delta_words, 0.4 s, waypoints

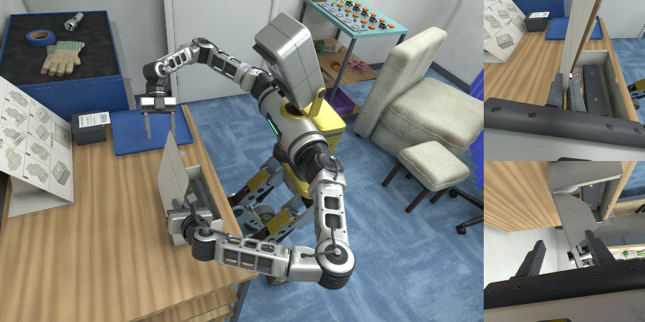R -198 681 722, 16 67 -73, 94 12 31, 66. L -111 727 489, -44 41 80, 89 29 34, 8. Base. Camera 902, 8 73 68, 99 -10 0

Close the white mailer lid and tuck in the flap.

R right 22 up 31 away 3 tipaway 13 cw 3 tipleft 11 L right 22 down 12 away 9 tipnear 6 tipleft 14 close 1
